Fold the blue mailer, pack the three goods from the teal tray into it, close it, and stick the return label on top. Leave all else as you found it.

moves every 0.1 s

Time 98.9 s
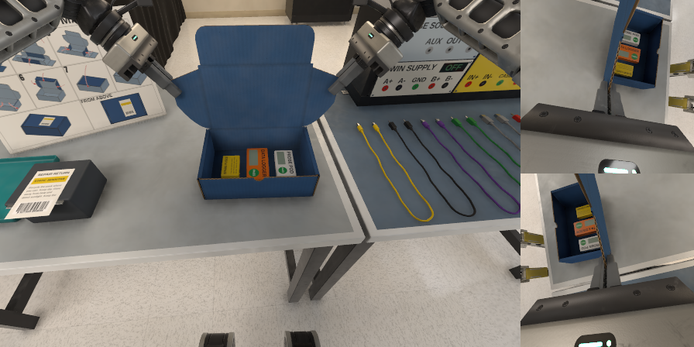C549 R538566367441581497496501600002e592533301 L455566364559581501504499400002e401531295 E499550

R500500500500501500500 L500500500500499500500
R501500497500507500500 L500500497501493501500
R501500493501514500500 L500500493501486501500
R500500489502520500500 L501500488502479500500
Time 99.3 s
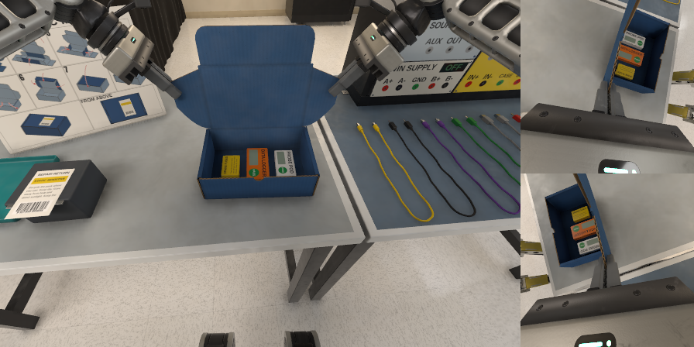C549 R538566365441581506510500599002e597534297 L455566362558581511519500402002e397532292 E499550

R499500486502525500500 L502500486502475500500
R497501484503529500500 L504501484503472500500
R496501483503530501500 L506501484504470499500e478492476
R494502483504530502500 L507502484504470498500
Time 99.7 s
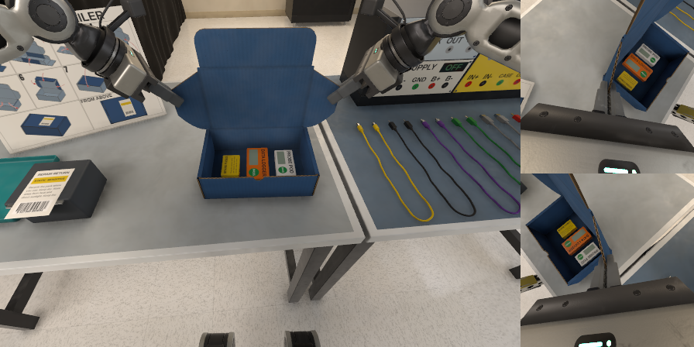C549 R537566359449579535551495586002e610534286 L457566355548579539558505418003e385530280 E499550

R492502484503530502500e513492486 L508502485503470498500
R491503485503530503500e506494493 L510503486503470497500e498500498
R490503487503530503500 L511503488504470497500e503500506
R489504488503530504500 L512504489504470496500e510500514
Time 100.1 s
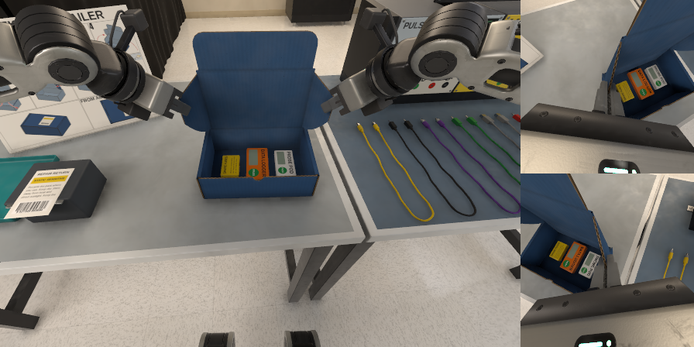C549 R534567353465575556580493559002e613532283 L461567350531575559585507447003e384529278 E499550

R488504490504529504500 L513504491504470496500
R488504492504527505500 L513504493504472496500
R488504493504525505500 L512504495505475495500
R489506493507522505500 L510505494508478495500
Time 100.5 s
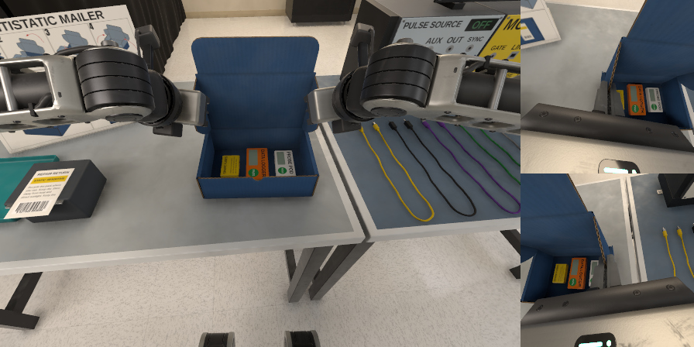C549 R528569349490567573599497517002e605536290 L467568346505567574600503491003e393532288 E499550

R491508492510518505500 L509507492510482496500
R495511490513512505500 L507510490514488497500e516515512
R497513489516506503500 L504513489517493498500e511518506
R499516488518503502500 L502515489519497500500e506522502
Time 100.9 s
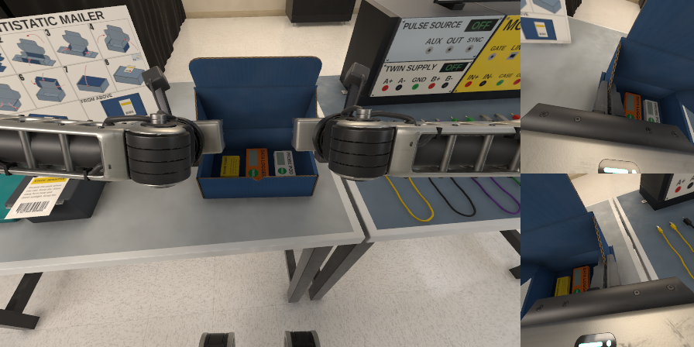C549 R526573344498548588600501501002e599544294 L469573342494548587600498508003e400539294 E499550

R500518489519501501500 L501517490519499501500e505524500
R500518490519500501500 L501517491519500501500e507522500
R500517492517500501500 L501516492518500501500
R500515494514500500500 L501514494515500501500
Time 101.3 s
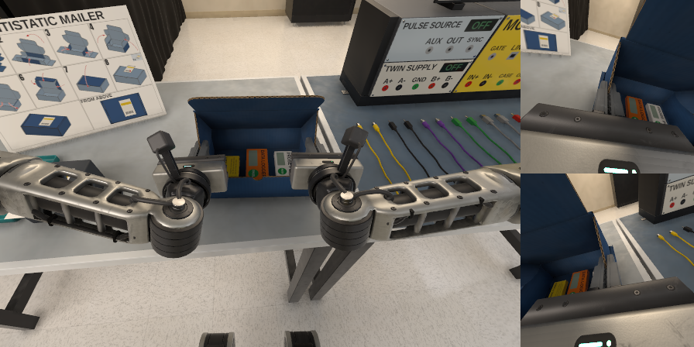C549 R526580340498522598600502501002e598554291 L469580338494522597600497507002e403549293 E499550

R500512496511500500500 L500511496511500501500
R500508497506500500500 L500506498506500500500
hold
hold
hold
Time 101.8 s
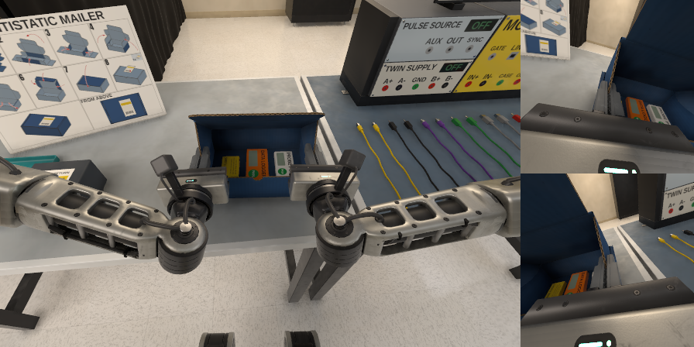C549 R526582339499513599600503501002e597558290 L469583337494514599600497507002e405553293 E499550

hold
R500502500499499500514
hold
hold
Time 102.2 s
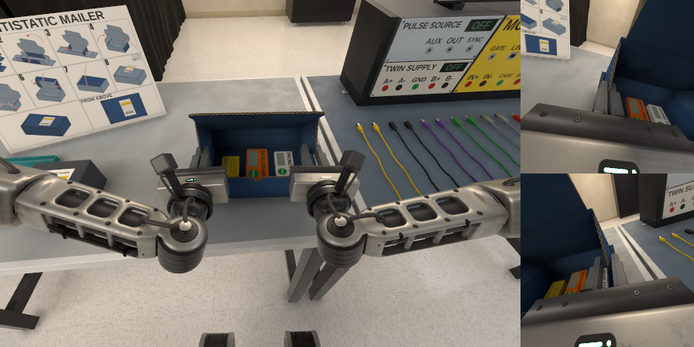C549 R526583339498514599600503502016e597558290 L469582337494514599600497507002e405553293 E499550

hold
R501499497
R501496478
R505494463e502506495
R526493475e523491484
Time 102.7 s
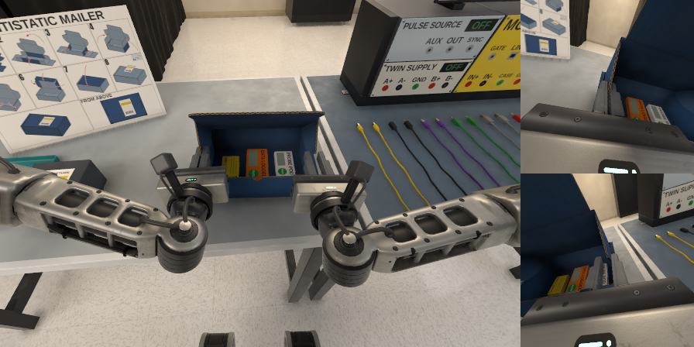C549 R527581331498514599600503502016e598560289 L469582337494514599600497507002e405553293 E499550

R546493499499499499505e545472469
R544488515494493493500e553454461
R530481521489487487506e545447460
R519476523486483485500e534448460
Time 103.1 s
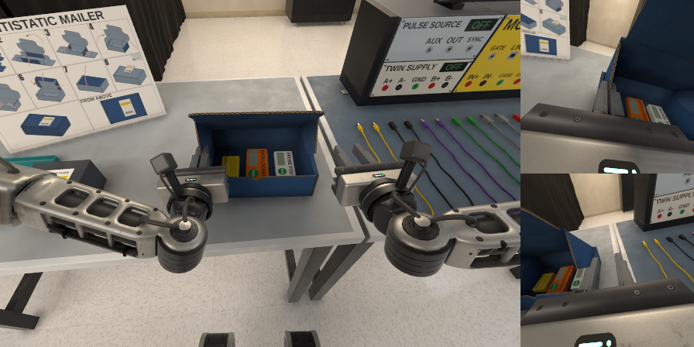C549 R543576334490523597599493512027e618543274 L469582337494514599600497507002e405553293 E499550

R512475522485482485506
R506475517486483485500
R500477512486484486506
R496479508486483486500
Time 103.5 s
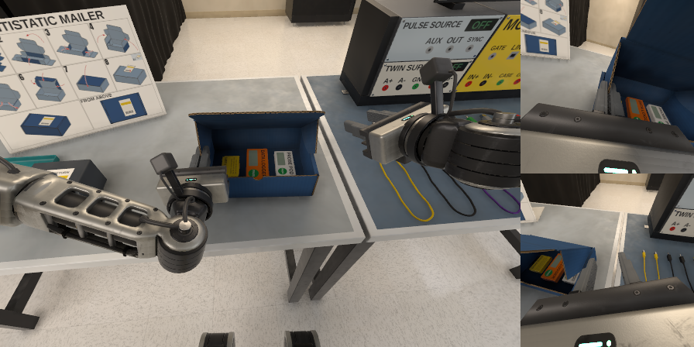C549 R547565342475547585589477539039e624527264 L469582337494514599600497506002e405553293 E499550

R494479506486483485500
R492480504485483485506
R489480501484482484500
R485481499484481484506
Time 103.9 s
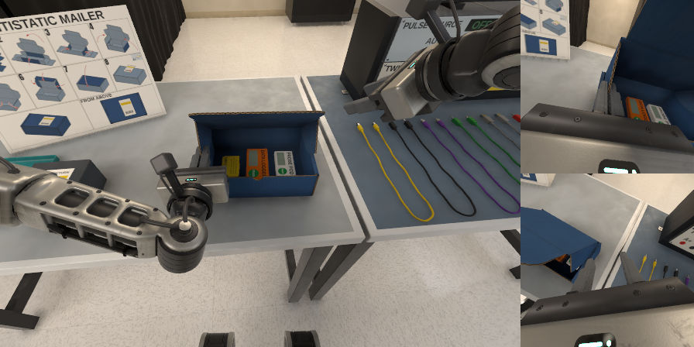C549 R543556344468569565569470566045e621516268 L469582337494514599600497506002e405553293 E499550

R482483498484481483500
R478485497484481483505
R473487495484481484500
R468490494485481484506
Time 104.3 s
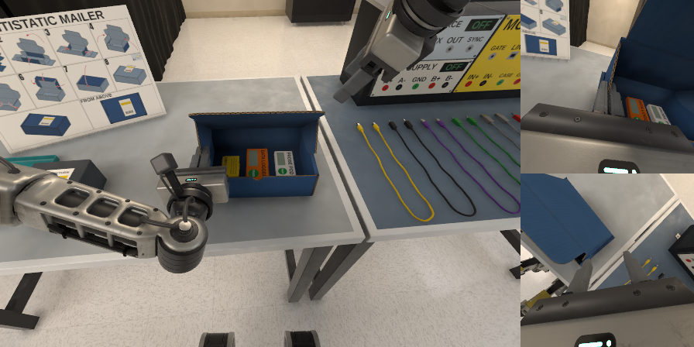C549 R534549343473589537540475588056e608505282 L469582337494514599600497507002e405553293 E499550

R465493493485481484500e451477534
R464495492485481483506e446480531
R465496492485482483500e441486529
R461499493486484486503e439492525
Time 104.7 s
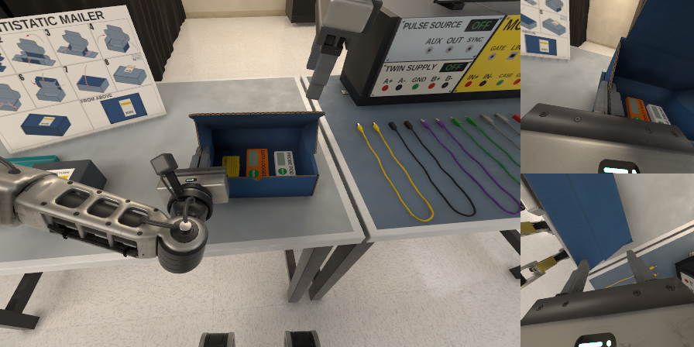C549 R519546340491599510509491599068e585497296 L469582337494514599600497507002e405553293 E499550

R454501494491489490500e441496519
R454511496495494494500e450502514
R462528499
R475534501500499500505
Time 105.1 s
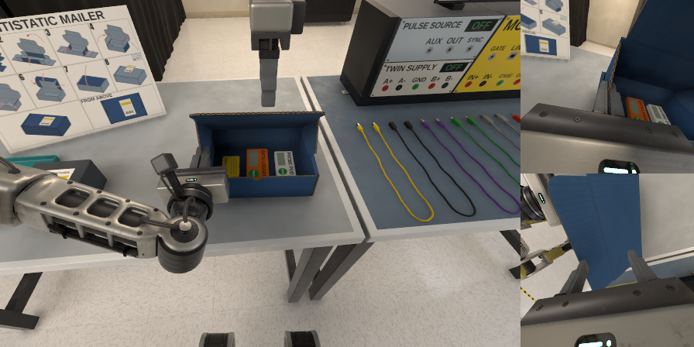C549 R500552338500600499497501600071e563498303 L469582337494514599600497506002e405553293 E499550

R489526498
R497518496
R500519496
R500520498501501501497
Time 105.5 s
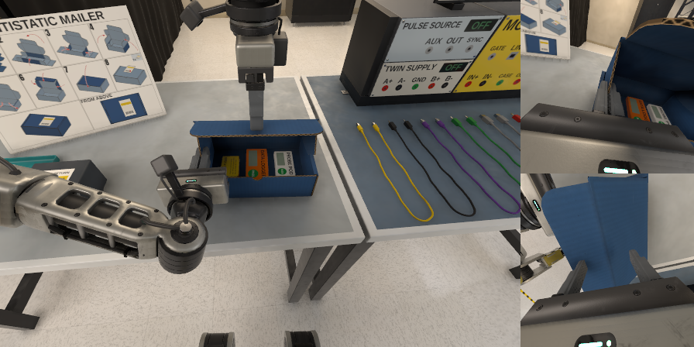C549 R497560336500600499496501600077e562502305 L469583337494514599600497507002e405553293 E499550

R500519500
R501518501501501500500e501504501
R501518501499501500500
R501515502501501500488
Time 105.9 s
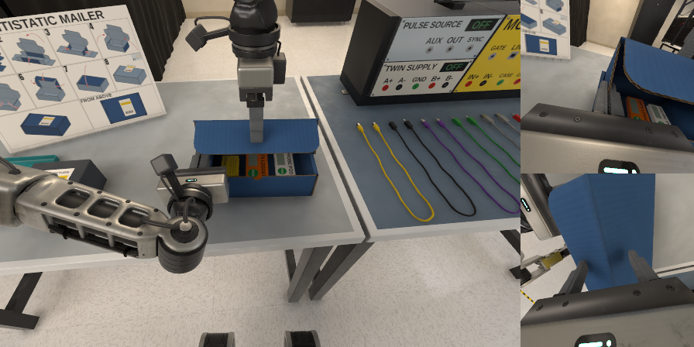C549 R497567336500600498497502600073e562504306 L469583337494514599600497507002e405553293 E499550

R500511503510500501500
R500507505518500501492
R501506506521500501500
R501505506521500501490
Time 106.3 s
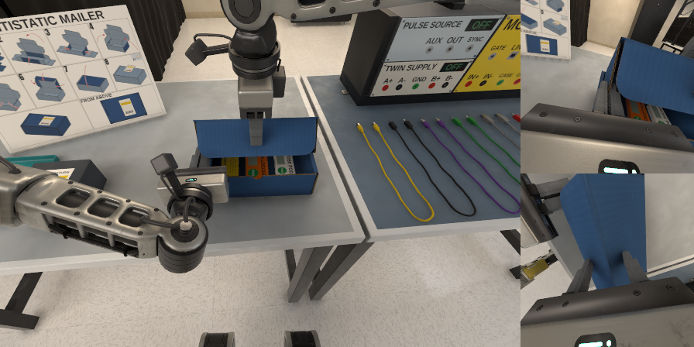C549 R497570337499598518496482598054e564502304 L469582337493514599600497507002e405553293 E499550

R501504507521501501500e502485493
R501503505517501501490
R501502504510500501500
R501503501503500500495 L501499500500500500514
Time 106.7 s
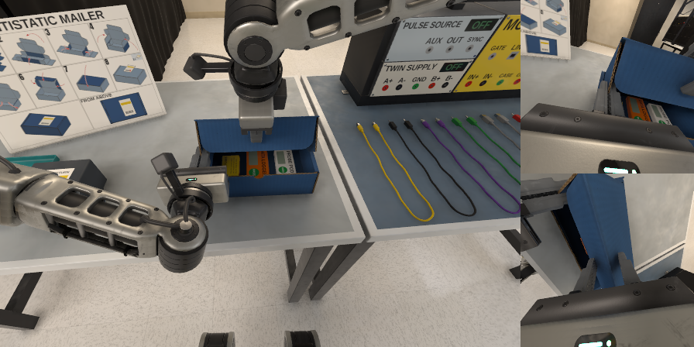C549 R497570340498591541497459591039e565497302 L469582337493514599600498507002e405553293 E499550

hold
R501504500500501500500 L501498490
R500504499501500501500 L503496469e500515494
R500506499503500501500 L493494462e486523480
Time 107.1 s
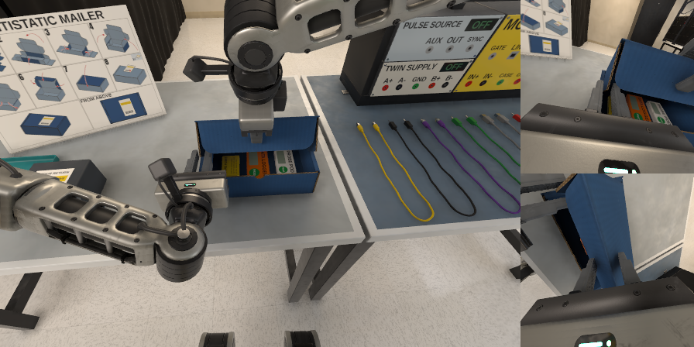C549 R497571339499591542497458591040e564497302 L469582332493515599600498507016e405556292 E499550

R501508498506501500500 L468494479e460512461
R501511496508501500500 L446498499e443487452
R501513494510500501500 L441498511e444468452
R501515492511500501500 L454498512501502505500e460469460
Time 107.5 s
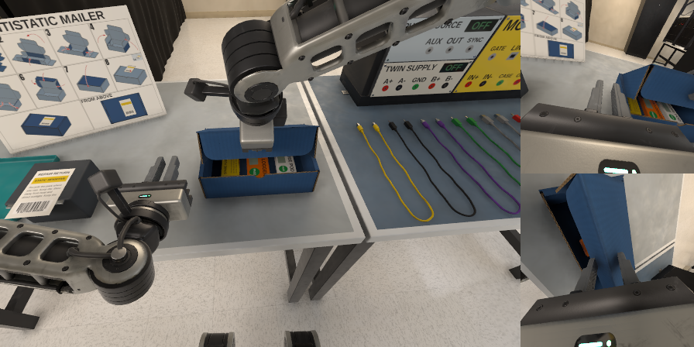C549 R498575337499585552497448585037e563496302 L451580328494514599600498507016e385553274 E499550

R501515492511500501500 L476499507502505515500e479481477
R501515493510500501500 L492501502503507523503e491490490
R501514494510500501500 L499500500504508526500e496493495
R501513495508501500500 L500500500504508527500
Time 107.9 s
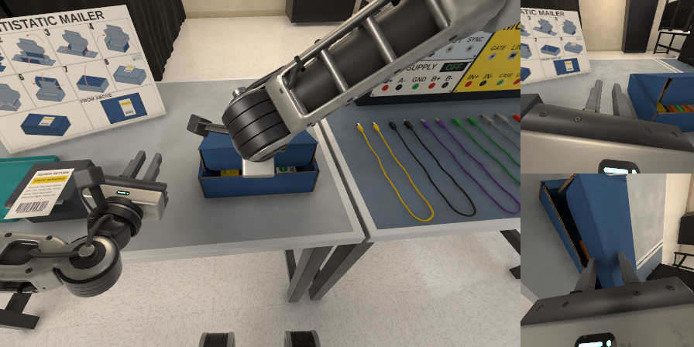C549 R498581335498576566497434575038e558498303 L445580330500509600596527498019e379546267 E499550

R500512495505501500503 L500500500503508527500
R500510496500500500504 L500500500503508526500
R501506495491500500500 L500500500504508526500
R501505493484500500507 L500500500504508526503
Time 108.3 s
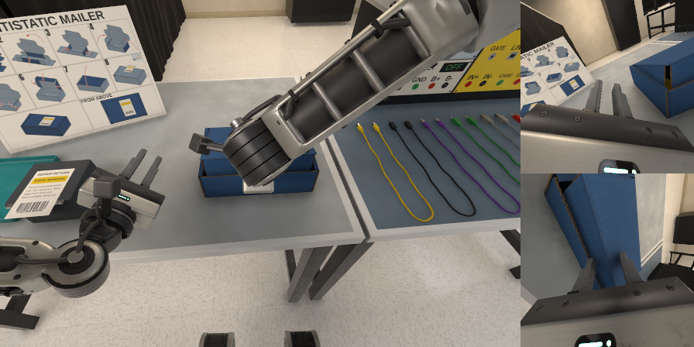C549 R498585332498576565497435576043e557500304 L445580330509505599577562489019e377543264 E499550

R501505490482500500500 L500500500503508526500
R500507489484500500517 L500500500503508526500
R499510490487500499500e502503501 L500500500504508526500
R499512493491500500508 L500501500503507521500e495497487
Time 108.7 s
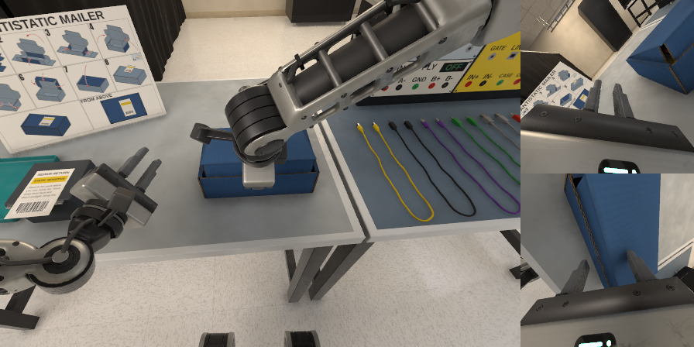C549 R498588328499589546497454589068e560501305 L445579330519506598546588486022e374540259 E499550

R500514494 L500500500501504511500
R501514496499500500500
R501514497
R500512499
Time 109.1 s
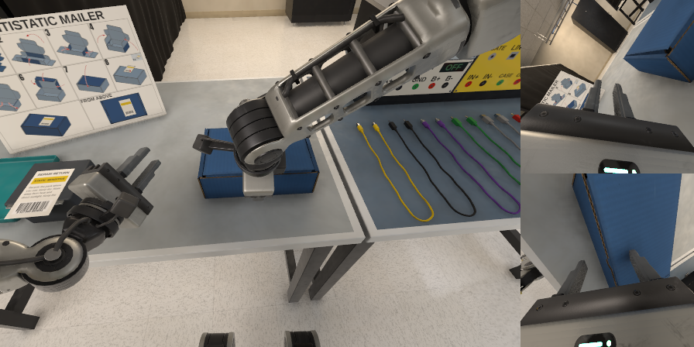C549 R498593326499590543497457590076e559504306 L445580330522507597536592485022e374540257 E499550

R500509500
R500506500
hold
R500504500 L500501501
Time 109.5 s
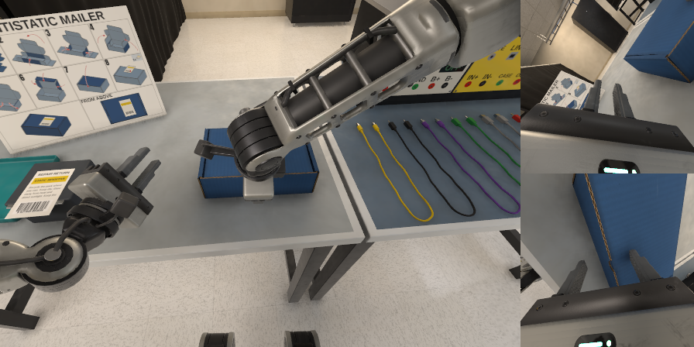C549 R498595327498590543497456590077e559506307 L445579330522507597536592485022e374540257 E499550

hold
hold
R505482499498498500500
R514462499497498500487
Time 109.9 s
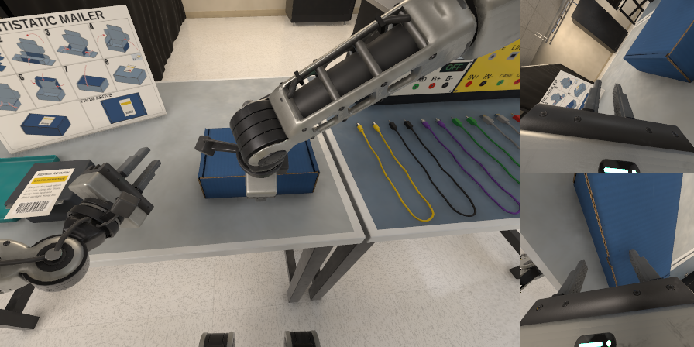C549 R500590326498591542496458590075e561504305 L445580330522507597537592485022e374540257 E499550

R529463508495502501500e540478485
R543480516491506501487e546492486
R551490523490509501500e548501486
R553493523490509501487e544505485
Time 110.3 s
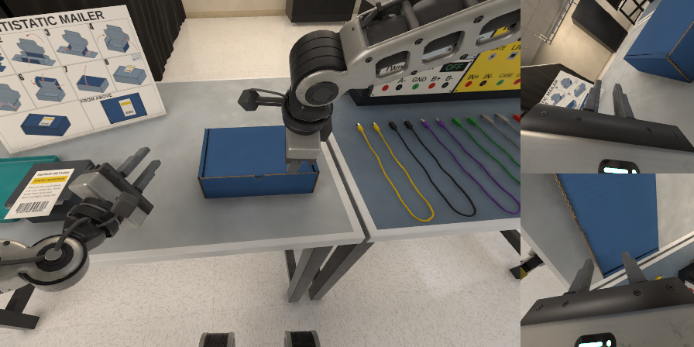C549 R518581333500595531505469595039e579499299 L445580330522507597537592485022e374540257 E499550

R552494522491509501500e539507485
R552495522491509501487e533509486
R552495523491509501500e528509487
R552494523491509501487e523510489
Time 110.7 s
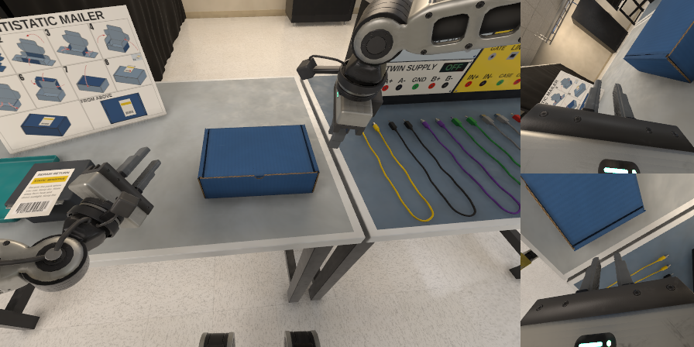C549 R541579343501598518519483597013e594503293 L445580330522507597537592485022e374540257 E499550

R552494522490509501500e518510491
R552495522490509501488e511509495
R552495522491509501500e507509498
R548495521492508501500e503508501
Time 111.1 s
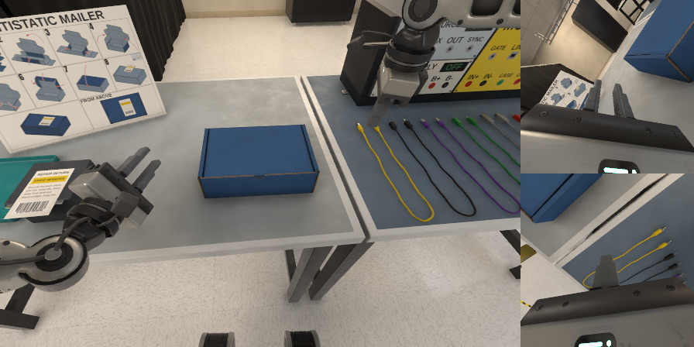C549 R563576352500600503532497595000e600507290 L445580330522507597537592485022e374540257 E499550

R530496513495505500500
hold
hold
R499500500
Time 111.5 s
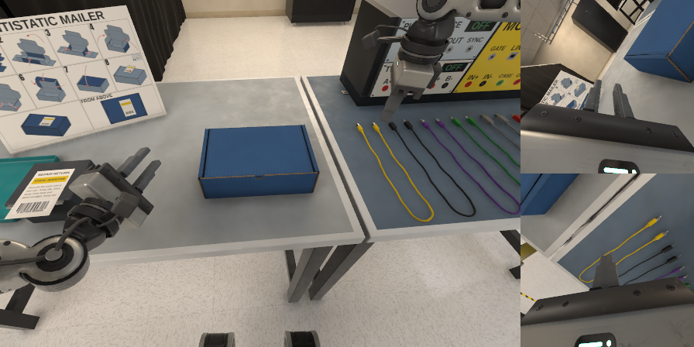C549 R568576355500600500535500594000e600508291 L445580330522507597537592485022e374540257 E499550

hold
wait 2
R500500501
hold
hold
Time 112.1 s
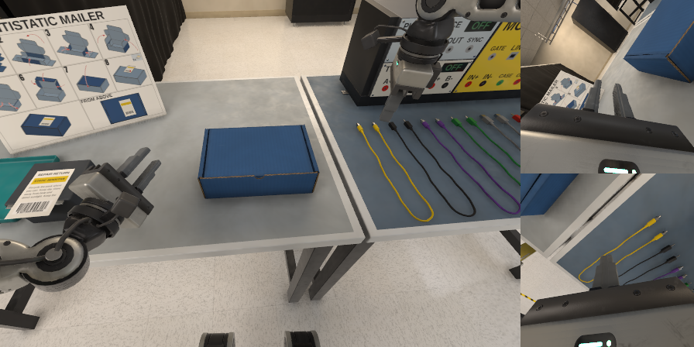C549 R568576355500600500535500594000e600508291 L445580330522507597537592485022e374540257 E499550

hold
B498500504
B493500515
B484500531
R498499499 L498500498 B476499546
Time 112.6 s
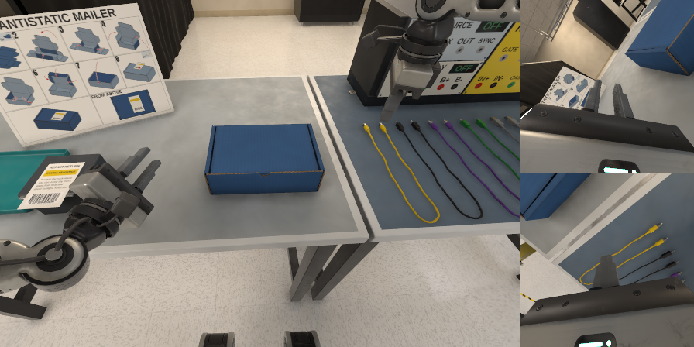C549 R568576355500600500534500594000e600508291 L445580330522507597537592485022e374540257 E499550

R498499499 B469498558
R499500500 B465498566
B464498569
B465498568
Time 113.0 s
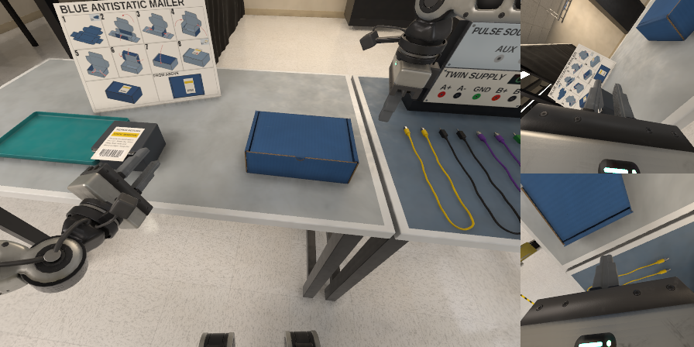C549 R568576355500600500534500594000e600508292 L445580330522507597537592485022e374540257 E499550

B468498563
B472498553
B479499540
B487500526
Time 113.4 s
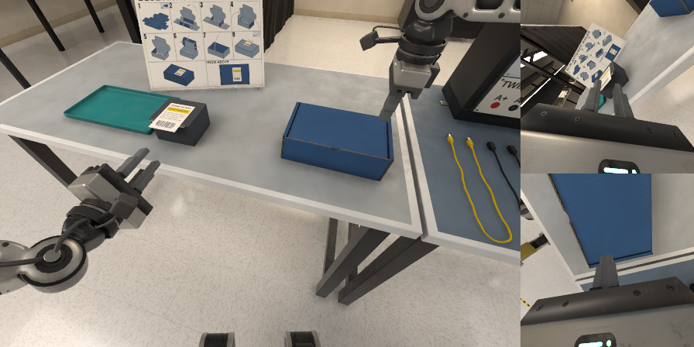C549 R568576355500600500535500594000e600508292 L445580330522507597537592485022e374540257 E499550

R501501501 L501500502
R502501500
hold
hold
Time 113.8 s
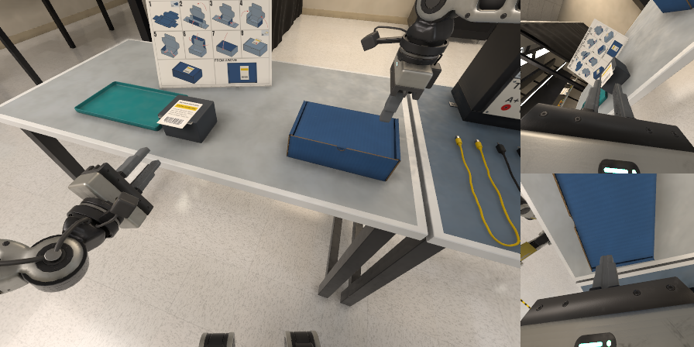C549 R568576355500600500535500594000e600508291 L445580330522507597537592485022e373540257 E499550

R499499500
hold
hold
L499501503500500502500
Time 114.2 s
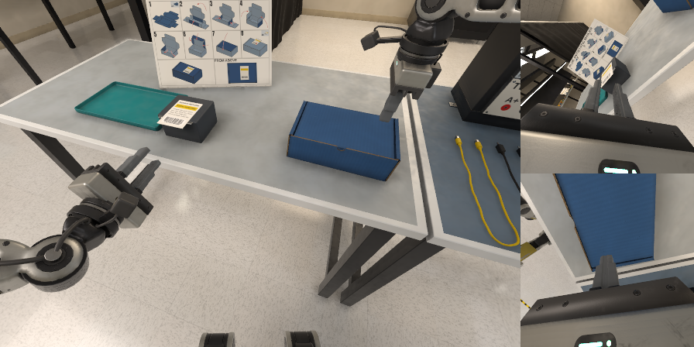C549 R568576355500600500535500594000e600508291 L445580330522507597536592485022e374540257 E499550

L492505520501503510500
L485510539503506519500
L481513547503507523500
L484513548503507523500
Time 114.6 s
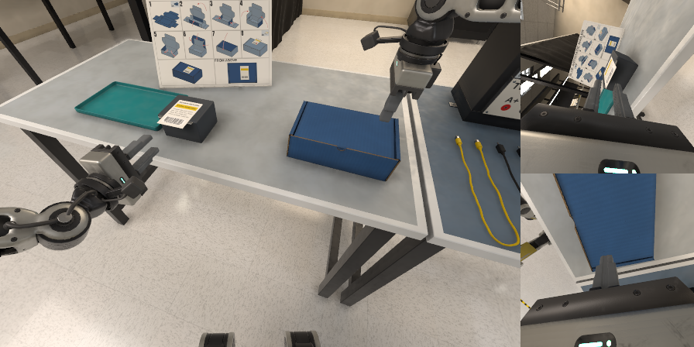C549 R568576355500600500535500594000e600508291 L439584346527510596509599487022e374538259 E499550

L493515547502505516500e513499530
L502517544501503509500
L504511528
L502504509
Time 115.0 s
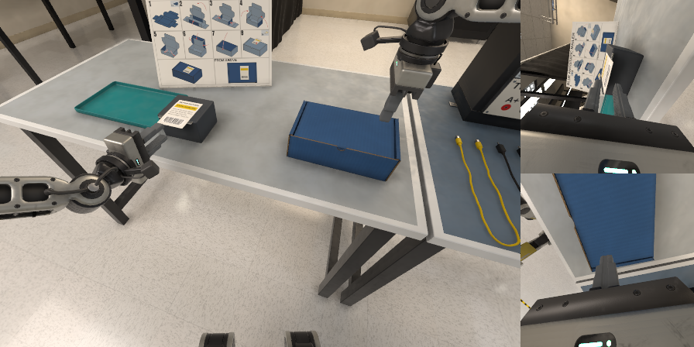C549 R568576355500600500534500594000e600508291 L438589361530512595496599489022e379539270 E499550

L500501500
hold
R503500502 L501501502
R519500510 L504502513
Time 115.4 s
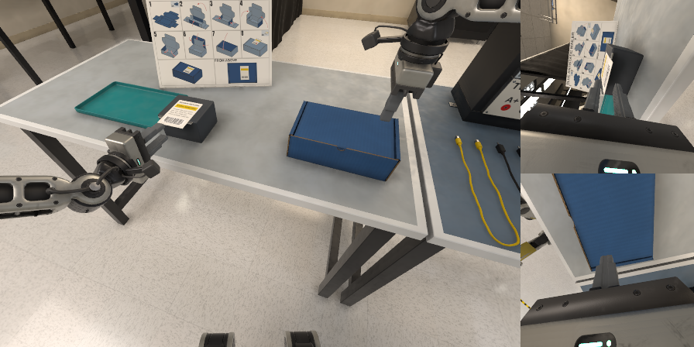C549 R569576356500600500534500594000e600508291 L439590362530512595496599488022e380539271 E499550

R536500519 L508503525
R545501524 L508503525
R542500523 L506501517500500500494
R525499514 L502501509
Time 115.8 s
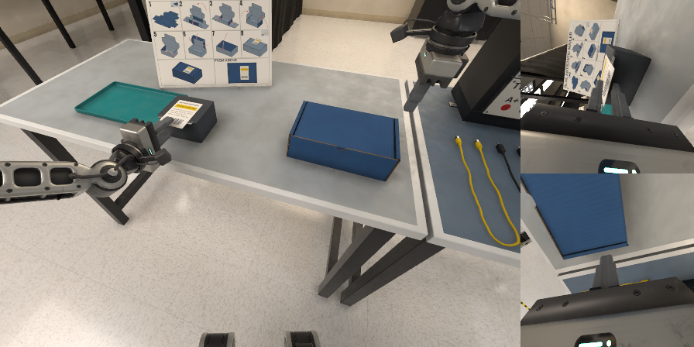C549 R587576365500600500535500594000e599513294 L442591371530512595496599488016e384541277 E499550

L501500504500500500483
hold
R500500500 L499500496
L493493478
